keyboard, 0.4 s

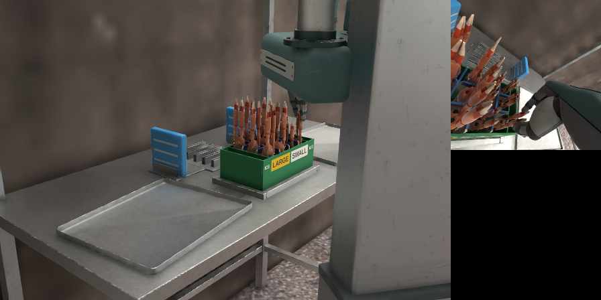R 210 342 1342, 13 99 6, -30 -2 95, 13, tips 16 27 125, 15 64 125, 7 44 67. Base. Camera 522, 0 32 95, 100 0 0

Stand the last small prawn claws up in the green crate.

> f21 x13
